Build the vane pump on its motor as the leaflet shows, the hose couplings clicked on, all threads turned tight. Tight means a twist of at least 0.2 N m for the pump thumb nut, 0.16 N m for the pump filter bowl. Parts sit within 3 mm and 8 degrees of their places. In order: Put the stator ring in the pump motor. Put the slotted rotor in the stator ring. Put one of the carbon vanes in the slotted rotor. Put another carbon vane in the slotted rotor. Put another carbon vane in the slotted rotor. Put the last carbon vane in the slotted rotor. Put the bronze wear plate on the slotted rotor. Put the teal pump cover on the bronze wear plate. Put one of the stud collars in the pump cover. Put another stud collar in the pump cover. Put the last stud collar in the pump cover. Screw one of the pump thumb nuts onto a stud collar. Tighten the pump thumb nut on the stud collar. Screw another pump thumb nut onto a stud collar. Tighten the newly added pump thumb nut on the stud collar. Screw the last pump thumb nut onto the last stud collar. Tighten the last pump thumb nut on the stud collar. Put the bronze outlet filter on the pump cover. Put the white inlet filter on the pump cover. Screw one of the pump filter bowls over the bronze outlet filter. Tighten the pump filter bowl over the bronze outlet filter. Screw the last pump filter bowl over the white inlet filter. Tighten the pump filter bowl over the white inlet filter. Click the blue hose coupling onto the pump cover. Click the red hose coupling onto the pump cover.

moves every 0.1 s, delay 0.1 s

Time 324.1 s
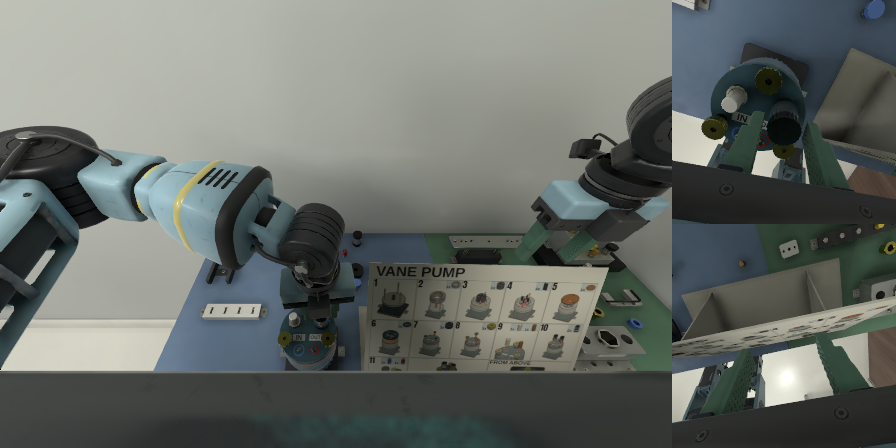C546 R581578307500600500600500498060e637528255 L491613298499600501598501519038e416542310 E500546

L500500500500445500500
L500500499500445500500
L500500500500444500500
L500500500500444500500e499501500
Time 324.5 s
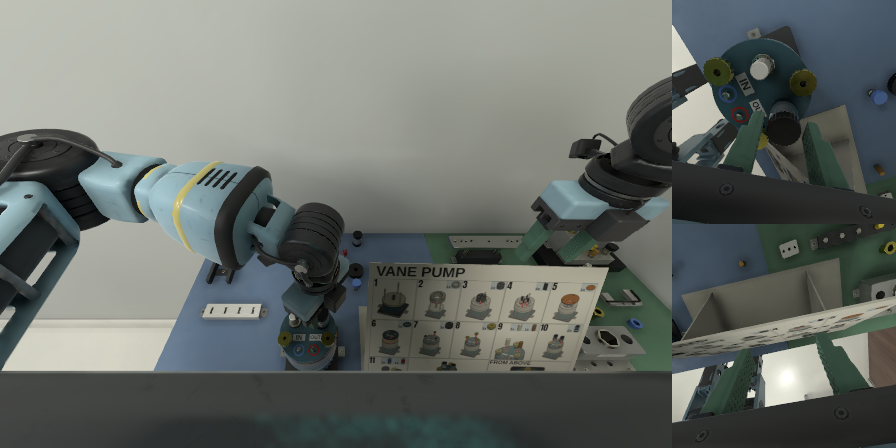C546 R581578307500600500600500498060e637528255 L491613298499600501552500585038e416543310 E500546

L500500500500445500500
L500500500500445500500
L500501500500445500500
L500500500500445500500e499501500
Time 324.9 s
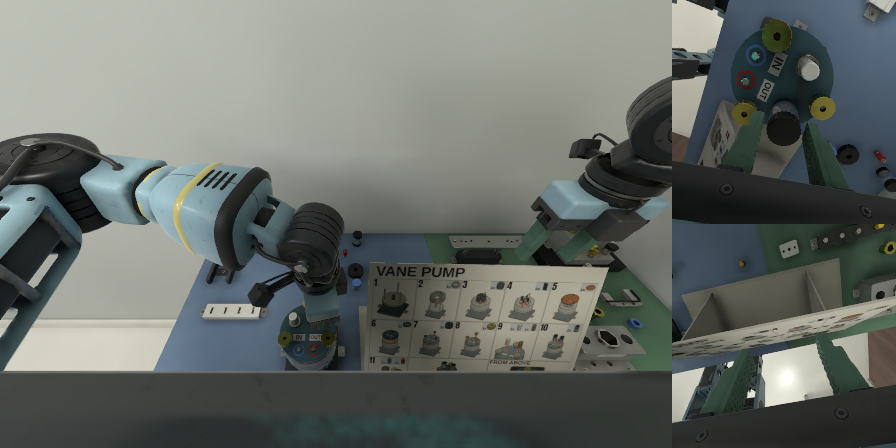C546 R581578307500600500600500498060e637528255 L491613298499600501471499596038e416544310 E500546

L500500500500445500500
L500500500500445500500
L500500500500445500500
L499500500500449500500
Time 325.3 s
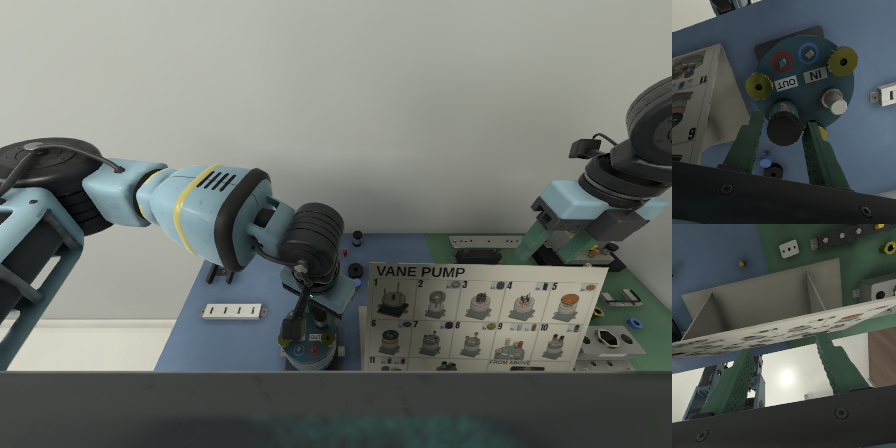C546 R581578307500600500600500498060e637528255 L491613298499600501406499533038e415546310 E500546

L500500500500468500500
L500500500500488500500
Le501496500
L500500500500500500488
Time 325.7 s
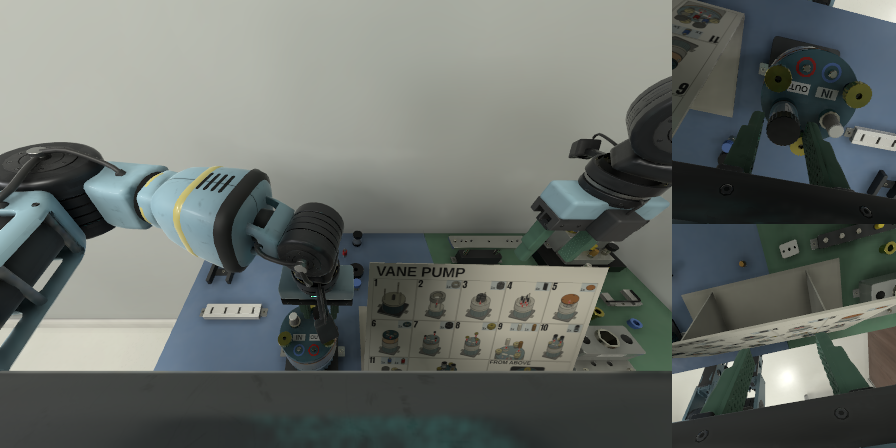C546 R581578307500600500600500498060e637528255 L491613298499600501400499504038e415546310 E500546

hold
hold
hold
L500500500500504500500
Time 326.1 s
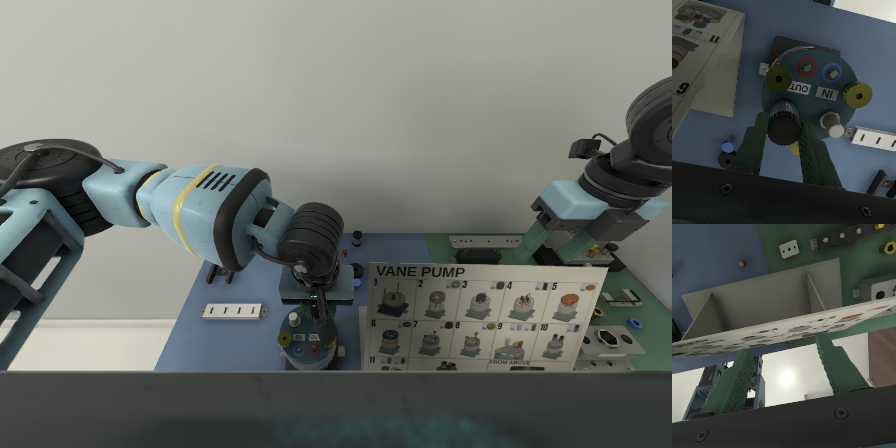C546 R581578307500600500600500498060e637528255 L491613298500600501400499505029e415546310 E500546

L500501500500524500496
L500501500500545500500
L500501500500553500500
L500501500500555500500e501495501
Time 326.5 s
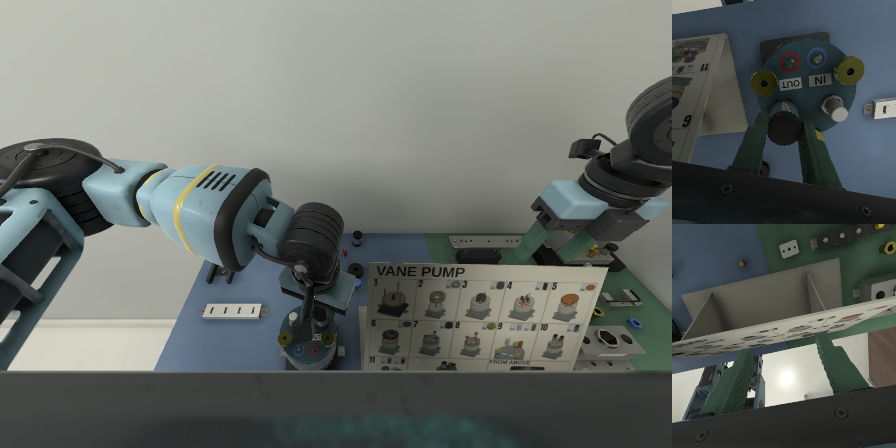C546 R581578307500600500600500498060e637528255 L491613298499600501418499557029e416545310 E500546

L499501500500555500500
L499501500500555500500
L500501500500555500500
L500500500500555500500
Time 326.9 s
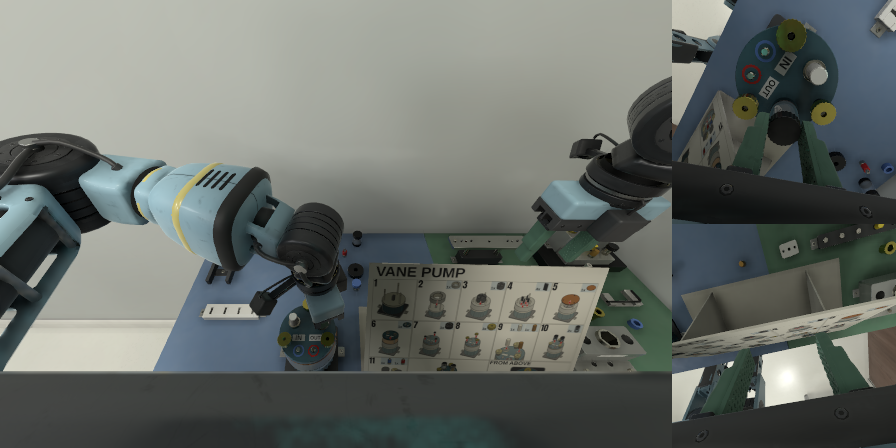C546 R581578307500600500600500498060e637528255 L491612298499600501486499599029e416544310 E500546

L500500500500556500500e501495500
L500500500500556500500
L500500500500555500500
L500500500500555500500
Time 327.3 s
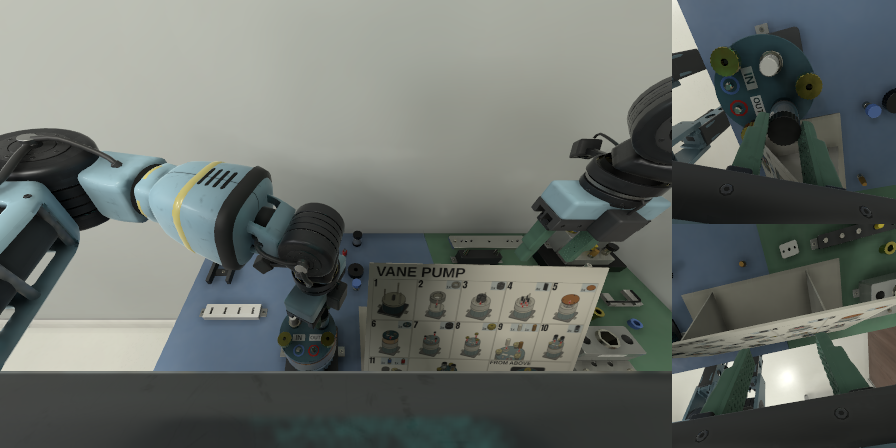C546 R581578307500600500600500498060e637528255 L491613298499600501565500576029e416543310 E500546

L500500500500555500500e500496500
L500500500500555500500
L500500500500556500500
L500500500500556500500e500497500
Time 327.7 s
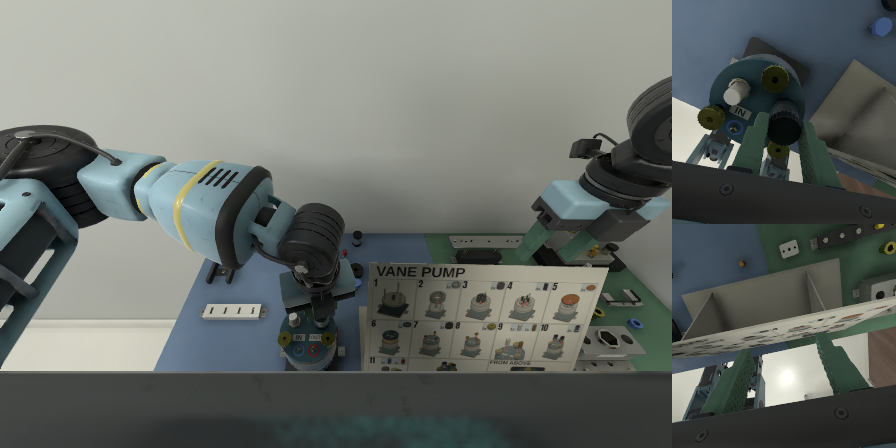C546 R581578307500600500600500498060e637528255 L491613298499600501599501514029e416542310 E500546

L500500500500555499500
L500500500500555500500
L500500500500555500500e500497500
L500500500500555499500
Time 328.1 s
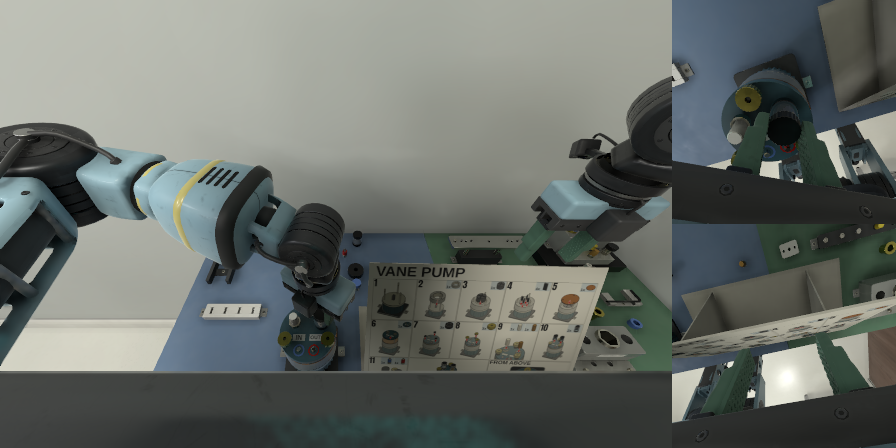C546 R581578307500600500600500498060e637528255 L491613298499600501569501428029e417541310 E500546

L500500500500555500500
L500500500500552500510e501497500
L500500500500532500509
L500500500500511500500
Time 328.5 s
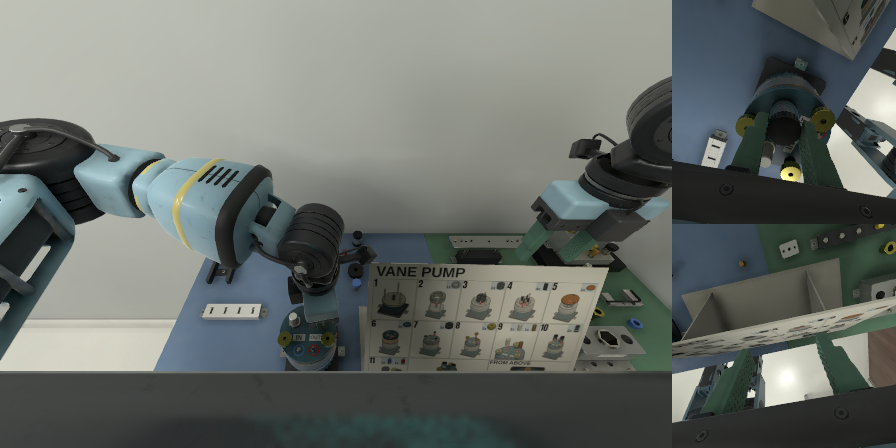C546 R581578307500600500600500498060e637528255 L491613298499600501508501400038e417540310 E500546

hold
hold
hold
L500500500500477500500
L500500500500454500500
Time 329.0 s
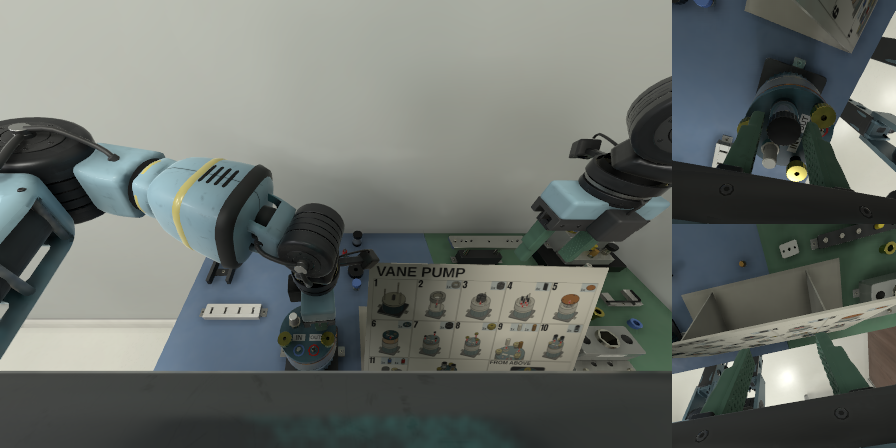C546 R581578307500600500600500498060e637528255 L491613298499600501520501402038e417540310 E500546

L500500500500445500500
L500500500500445500500
L500500500500445500500e500500500
L500501500500445500500
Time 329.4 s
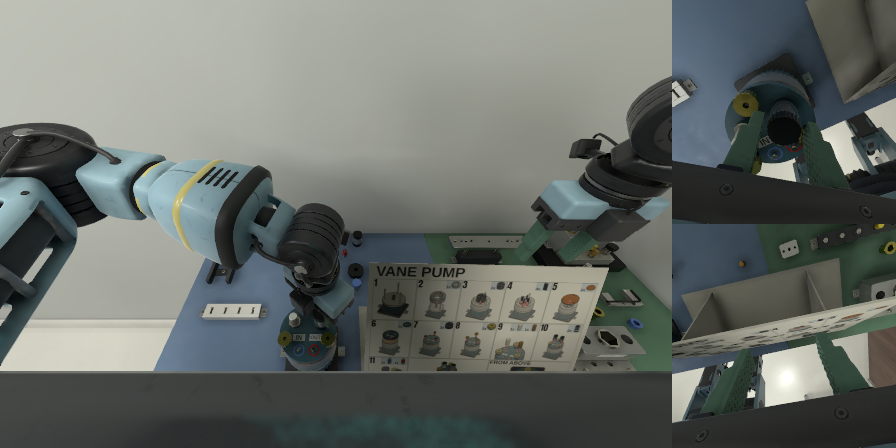C546 R581578307500600500600500498060e637528255 L491613298499600501580501440038e416541310 E500546

L500500500500445500500
L500500500500445500500
L500500500500444500500
L500500500500444500500e499500500
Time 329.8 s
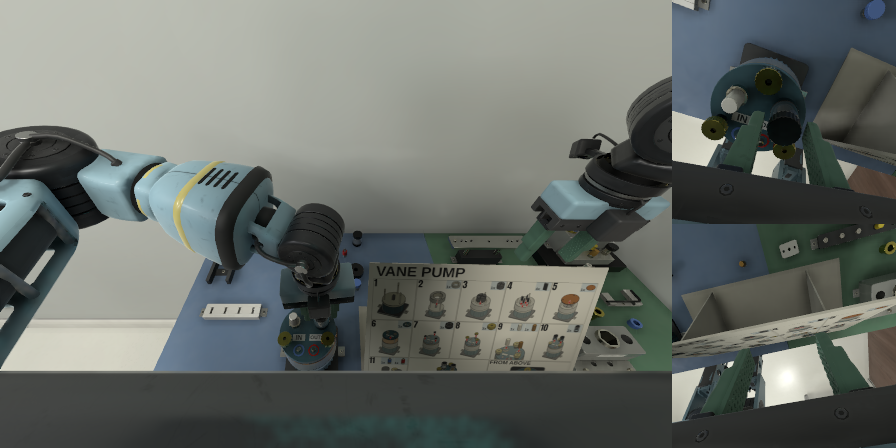C546 R581578307500600500600500498060e637528255 L491613298499600501596501529038e416542310 E500546

L500500500500445500500
L500500500500445500500
L500500500500445500500
L500500500500445500500
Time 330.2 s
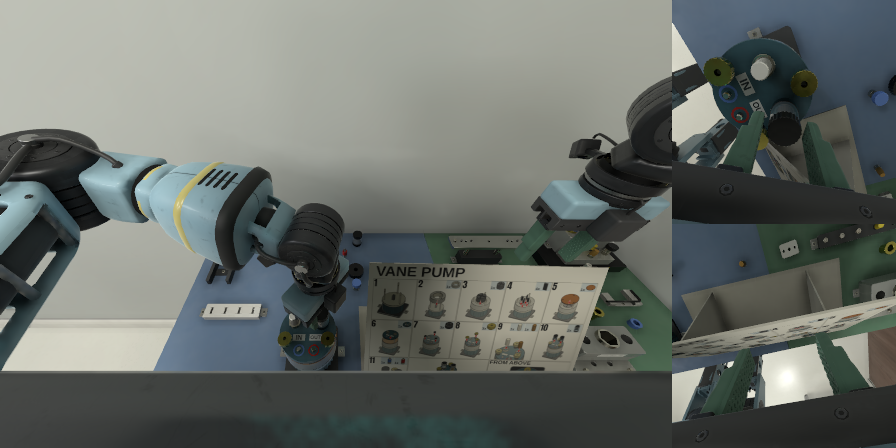C546 R581578307500600500600500498060e637528255 L491613298499600500542500591038e416543310 E500546

L500500500500445500500e499501500
L500500500500445500500
L500500500500445500500
L500501500500445500500
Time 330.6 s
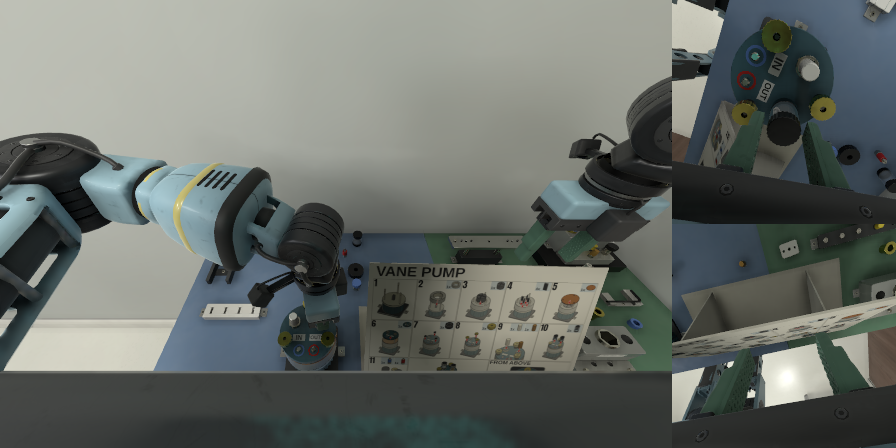C546 R581578307500600500600500498060e637528255 L491613298499600500461499592038e416544310 E500546

L500500500500445500500
L500500500500445500500e500500500
L500500500500445500500
L500500500500448500500
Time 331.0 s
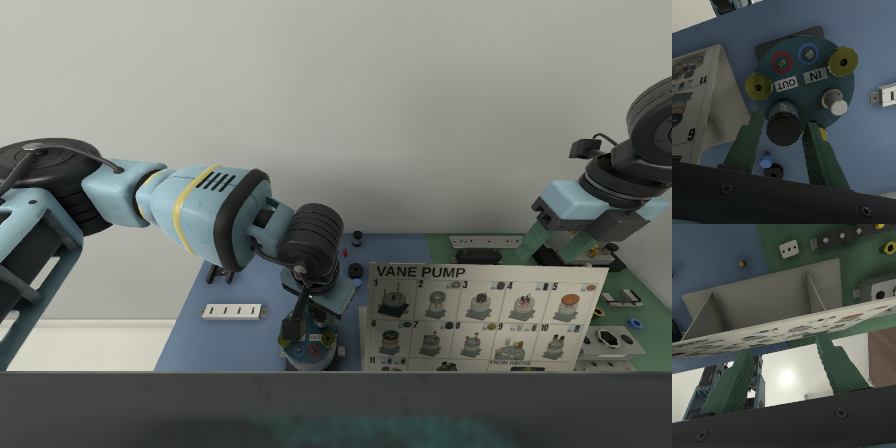C546 R581578307500600500600500498060e637528255 L491613298500600501406500533038e415545310 E500546

L500500500500468500500
L500500500500489500500
hold
L500500500500500500488
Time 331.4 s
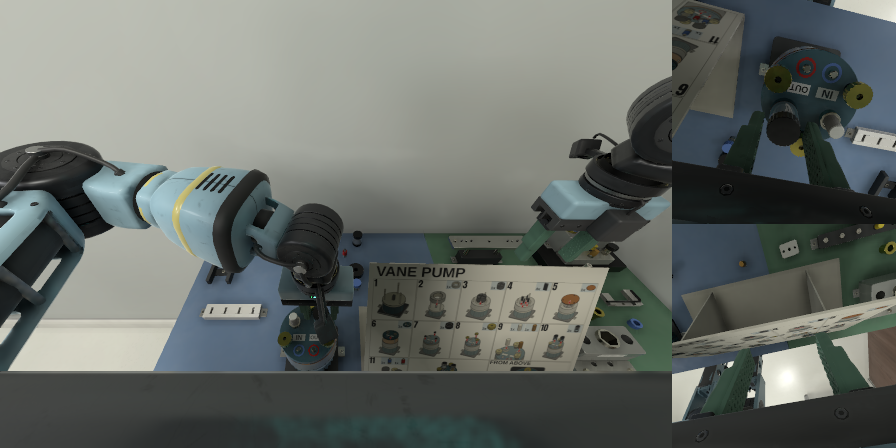C546 R581578307500600500600500498060e637528255 L491613298500600501400500505038e415546310 E500546

hold
hold
hold
L500500500500504500496
L500500500500523500500
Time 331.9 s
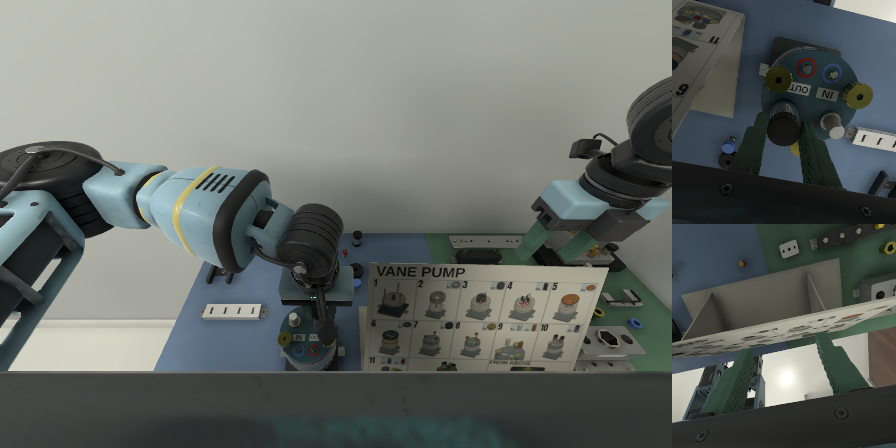C546 R581578307500600500600500498060e637528255 L491613298500600501400500506029e415546310 E500546

L500500500500544500500
L500500500500553500500e501494500
L500500500500555500500
L500500500501556500500
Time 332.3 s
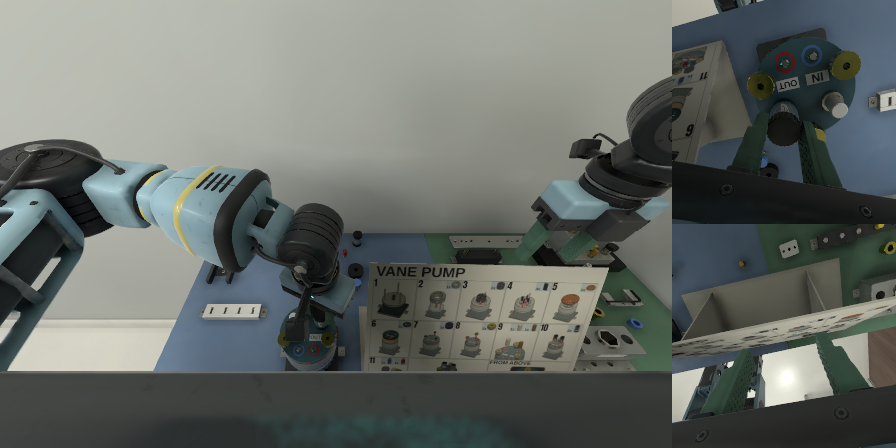C546 R581578307500600500600500498060e637528255 L491613298500600500424499565029e416545310 E500546

L500500500501555500500
L500500500500555500500
L500500500500555500500e501494500
L500500500501555500500
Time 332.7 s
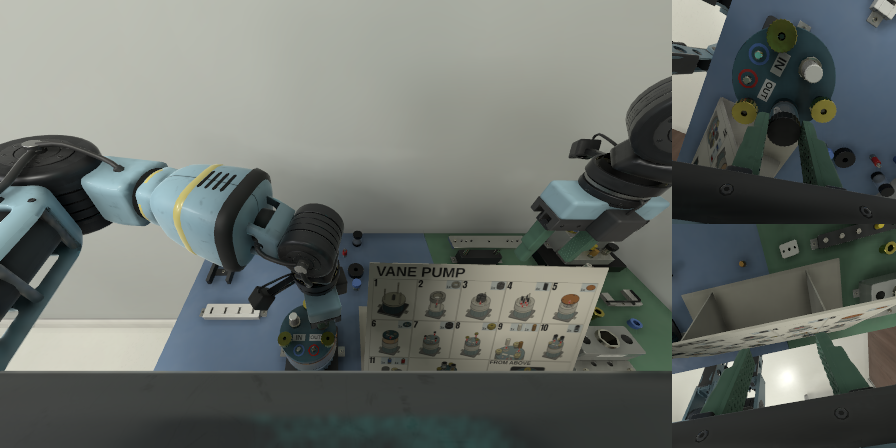C546 R581578307500600500600500498060e637528255 L491613298499600500497500600029e416544310 E500546

L500500500501556500500
L500500500500556500500
L500500500500555500500
L500500500501555500500e501495500
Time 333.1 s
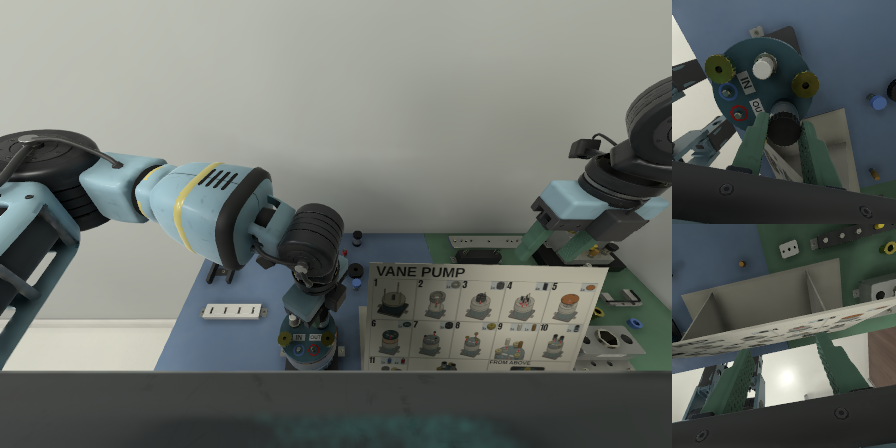C546 R581578307500600500600500498060e637528255 L491613298499600500565500576029e416543310 E500546

L500500500500555500500
L500500500500555500500
L500500500500555499500
L500500500500556500500e500496500
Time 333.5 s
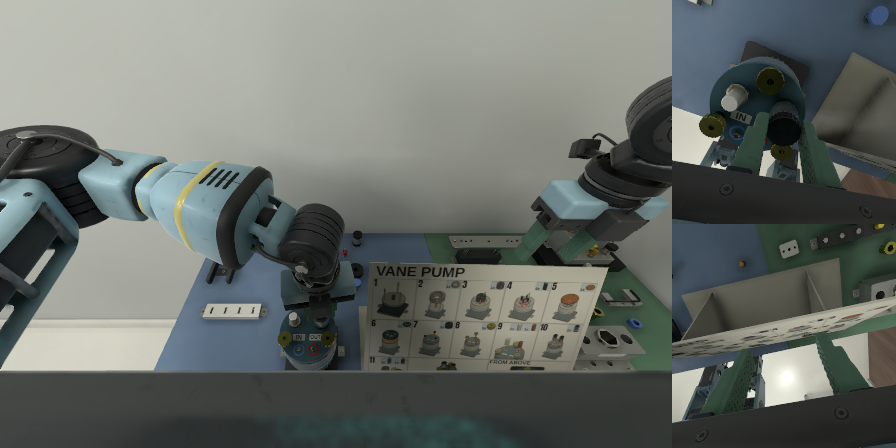C546 R581578307500600500600500498060e637528255 L491613298499600501600501493029e416542310 E500546

L500500500500556500500
L500500500500555500500
L500500500500555500500
L500500500500555500500e500496500
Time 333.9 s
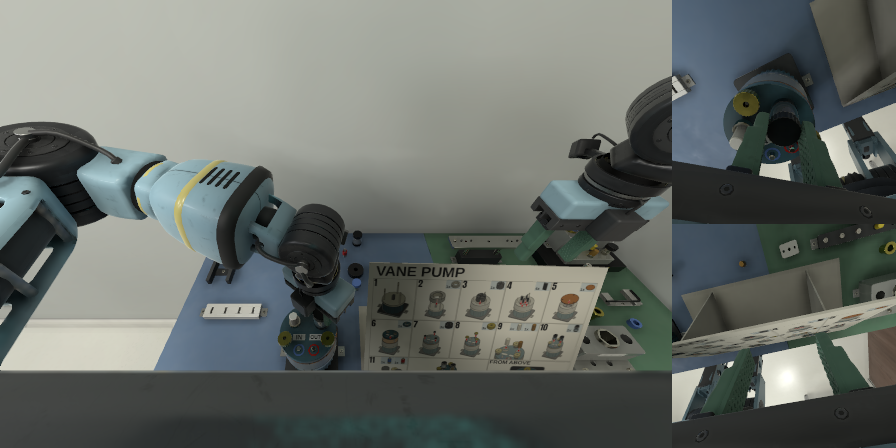C546 R581578307500600500600500498060e637528255 L491613298499600501562501421029e417541310 E500546

L500500500500551500510
L500500500500532500508
L500500500500512500500
hold
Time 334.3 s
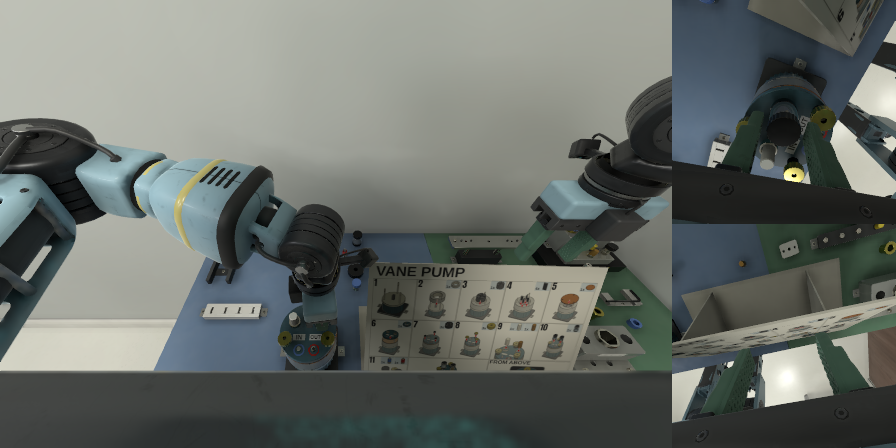C546 R581578307500600500600500498060e637528255 L491613298499600501506501400037e417540310 E500546

hold
hold
L500500500500476500500
L500500500500453500500
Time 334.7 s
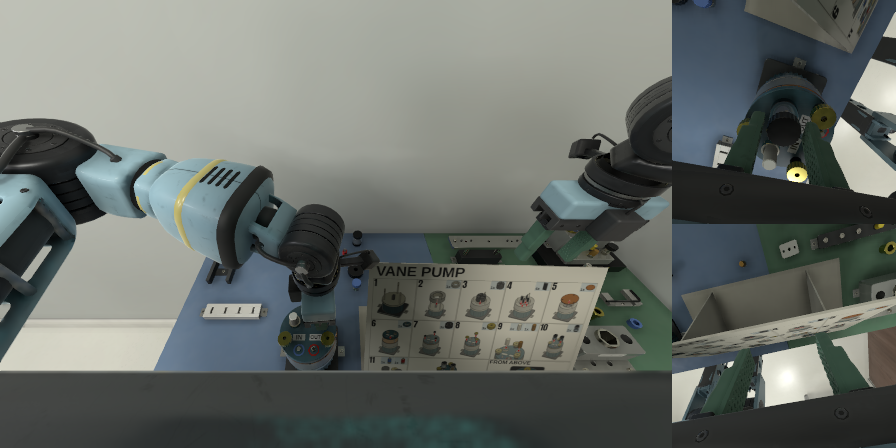C546 R581578307500600500600500498060e637528255 L491613298499600501520501402037e417540310 E500546

L500500500500445500500e499500500
L500500500500445500500
L500500500500445500500
L500500500500445499500
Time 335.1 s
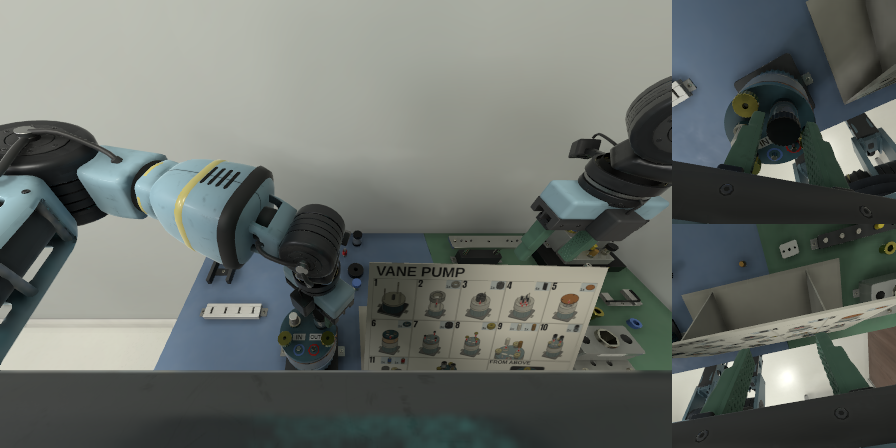C546 R581578307500600500600500498060e637528255 L491613298499600501580501440037e417541310 E500546

L500500501500445499500
L499500500500445500500e500500500
L500500500500445500500
L500500500500445500500
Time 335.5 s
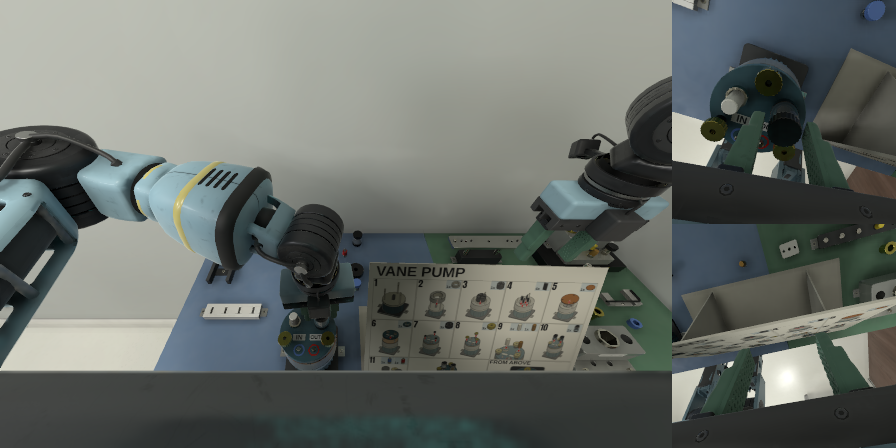C546 R581578307500600500600500498060e637528255 L491613298499600501596500529037e416542310 E500546

L500500500499445500500
L500500500500445500500
L500500500500444500500e500500500
L500500500500445500500
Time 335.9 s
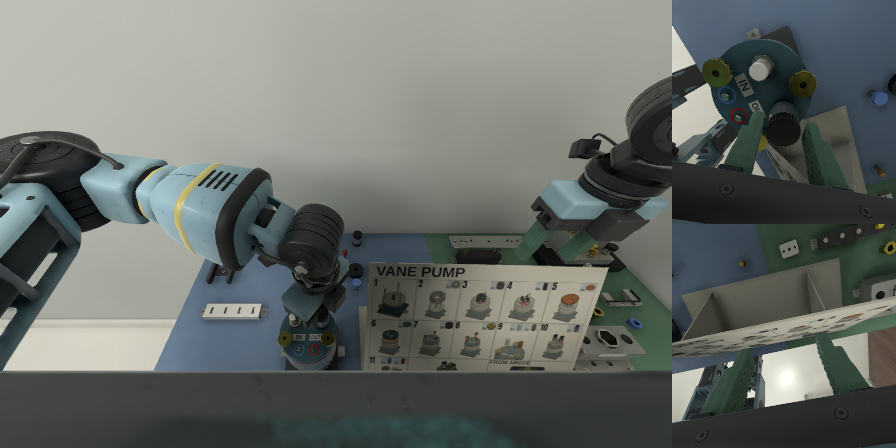C546 R581578307500600500600500498060e637528255 L491613298499600501542500591037e416543310 E500546

L500500500500445500500
L500500500500445500500
L500500500500445500500
L500500500500445500500e499501500
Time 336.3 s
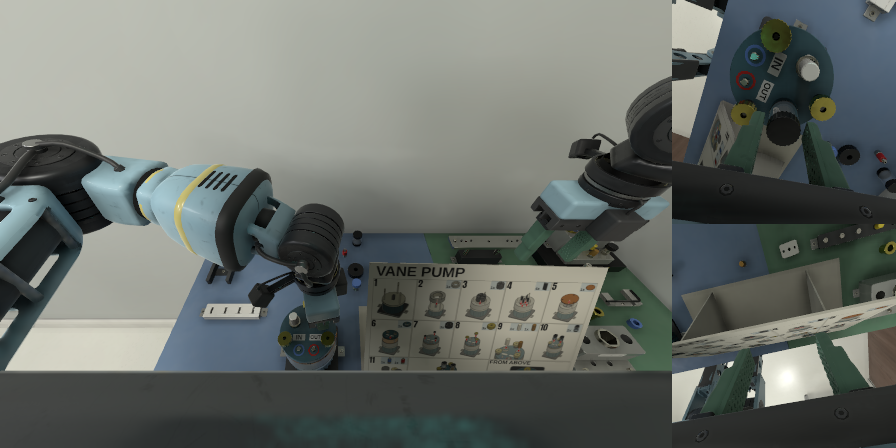C546 R581578307500600500600500498060e637528255 L491613298499600501471499596037e416544310 E500546

L500500500500445500500
L500500500500445500500
L500501500500444500500
L500500500500448500500
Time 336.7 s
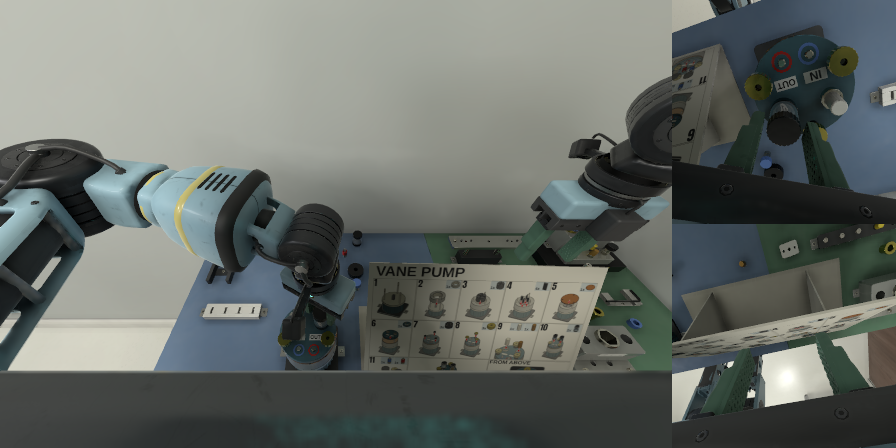C546 R581578307500600500600500498060e637528255 L491613298499600501406499533037e415546310 E500546

L500500500500468500500
L500500500500489500500
hold
L500500500500500500488
